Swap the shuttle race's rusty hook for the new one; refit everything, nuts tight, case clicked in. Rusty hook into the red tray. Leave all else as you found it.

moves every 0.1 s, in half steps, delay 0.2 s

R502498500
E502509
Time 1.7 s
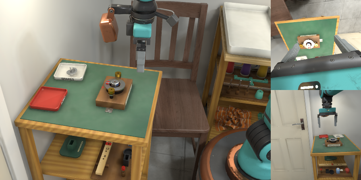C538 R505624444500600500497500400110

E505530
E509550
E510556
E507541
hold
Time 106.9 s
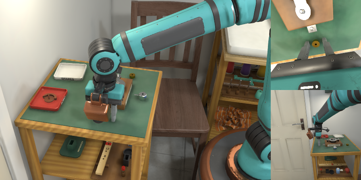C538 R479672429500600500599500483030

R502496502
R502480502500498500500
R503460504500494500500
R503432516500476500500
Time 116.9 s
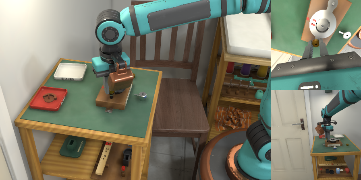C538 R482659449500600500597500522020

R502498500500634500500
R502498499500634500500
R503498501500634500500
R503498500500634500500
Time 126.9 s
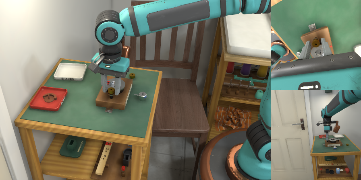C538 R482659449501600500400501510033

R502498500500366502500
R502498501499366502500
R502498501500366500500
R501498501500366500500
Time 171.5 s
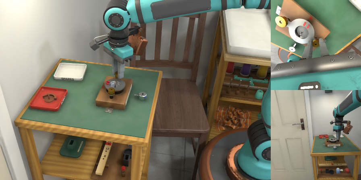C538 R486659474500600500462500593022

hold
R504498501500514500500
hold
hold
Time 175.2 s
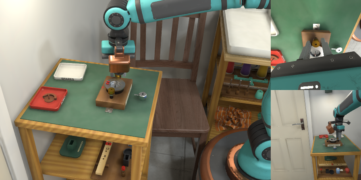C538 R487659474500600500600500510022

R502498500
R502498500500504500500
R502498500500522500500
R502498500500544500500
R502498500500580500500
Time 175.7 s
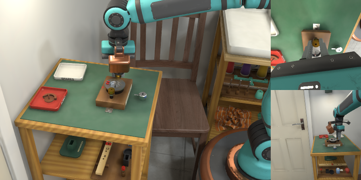C538 R487659474500600500600500506022

R502498500500608500500
R502498500500626500500
R502498499500632500500
R502498499500632500500
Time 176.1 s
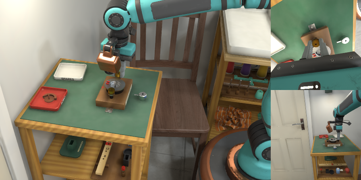C538 R487659474500600500587500451022

R502498499500632500500
R501498498500632500500
R502498501500634500500
R502498500500634500500
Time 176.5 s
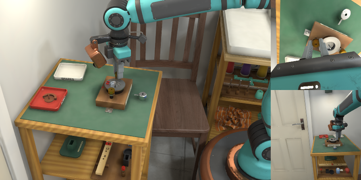C538 R487659474500600500525500403022

R502498500500634500500
R502498500500634500500
R502498499500634500500
R500498500500632500500
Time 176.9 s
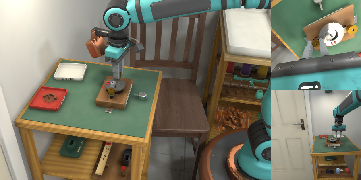C538 R487660474500600500446500416022

R501498501500632500500
R502498501500632500500
R502498501500632500500
R502498500500620500500
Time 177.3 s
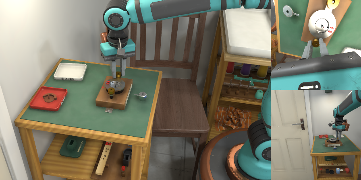C538 R487660473500600500402500481022

R502498500500604500500
R502498502500584502500
R503498501500566500500
R503498501500540500500
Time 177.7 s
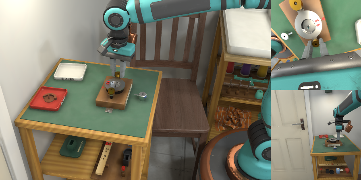C538 R486660473500600500411500545022

hold
hold
R502498499500502500500
hold
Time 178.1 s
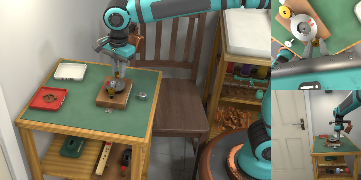C538 R487660474500600500420500560021

hold
R502498499500518500500
R502498499500534500500
R502498499500546500500
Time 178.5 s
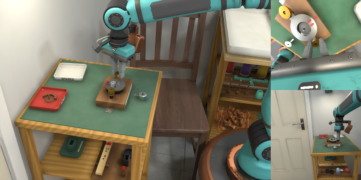C538 R487660474500600500422500562021

R503498500500544500500
R503498500500530500500
hold
R503498500500506500500
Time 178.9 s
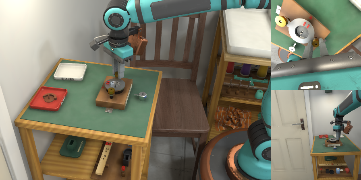C538 R487660474500600500440500580020

hold
hold
R502498501500520500500
R502498501500536500500
R502498501500548500500
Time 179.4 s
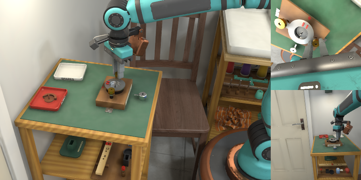C538 R487660474500600500441500581020

R502498501500546500500
R502498501500534500500
hold
hold
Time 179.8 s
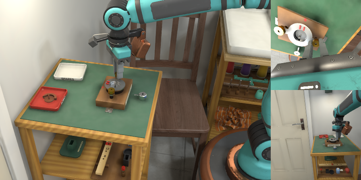C538 R487660474500600500463500593020

hold
R500498500500516500500
R500498500500530500500
R500498500500540500500
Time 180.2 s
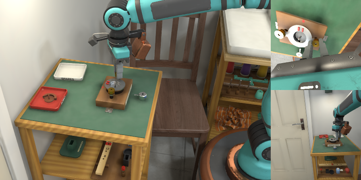C538 R487660474500600500467500594020

R500498500500538500500
R502498500500528500500
hold
R502498500
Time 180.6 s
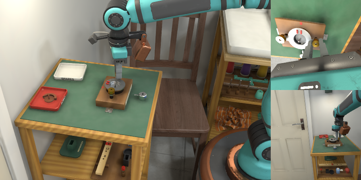C538 R487660474500600500486500599021

hold
hold
R502498500500502500512
hold
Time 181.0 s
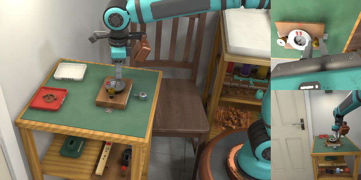C538 R487660474500600500490500599021

hold
hold
R502498500500492500500
R502498500500472500500
R502498500500444500500
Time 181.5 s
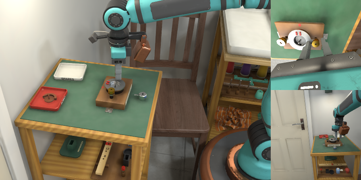C538 R487660474500600500490500600033

R502496498500412502500
R502496499500390502500
R503496499502380501500
R502498501502400501500
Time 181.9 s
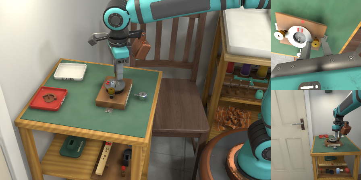C538 R487660474500600500454500589033

R500498500500440500500
R502498499500476500500
R502498499
hold
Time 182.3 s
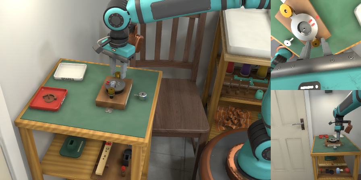C538 R487660474500600500415500553033

hold
R503498501500500500467
hold
hold
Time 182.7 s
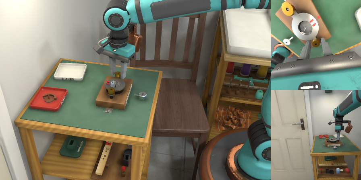C538 R487660474500600500415500552025

hold
R502498499500510500500
R502498499500526500500
R502498499500546500500
R503498501500564500500
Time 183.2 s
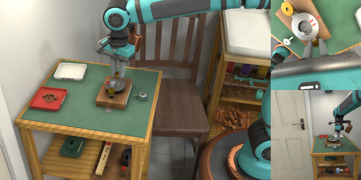C538 R487660474500600500416500554020

R503498500500570500500
R503496500500562500500
R501496498500544500500
R500496500500524500500
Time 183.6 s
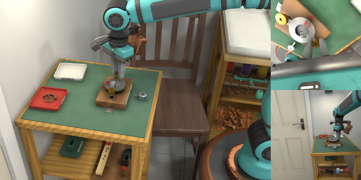C538 R487660474500600500443500582022

hold
hold
hold
R502498501500502500518
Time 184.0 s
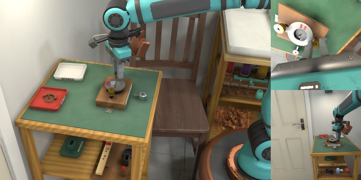C538 R487660474500600500452500588021

hold
hold
hold
R504486497499494502500
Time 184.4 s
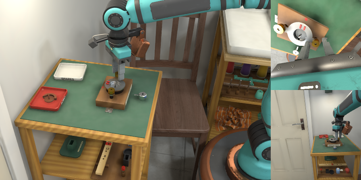C538 R487660474501600500453500588039

R506470497499488502500
R514452492500466500500
R522446485500440500500
R528456478500414500500
R534472476500396500500
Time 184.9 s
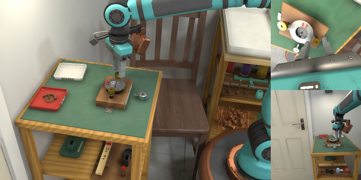C538 R488653473500600500438500578039

R536488474500386500500
R540496473500382500500
R540500471500382500500
R539498472500382500500
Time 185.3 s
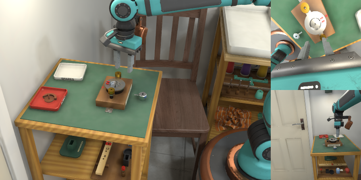C538 R493650469500600500405500532039

R538498472500384500500
R538498472500384500500
R540502473499382502500
R539512473499382502500
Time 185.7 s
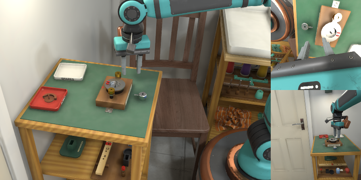C538 R500650464501600500407501462039

R537532475500388500500
R532552476500402500500
R526564481499424498500
R517558488500450500500
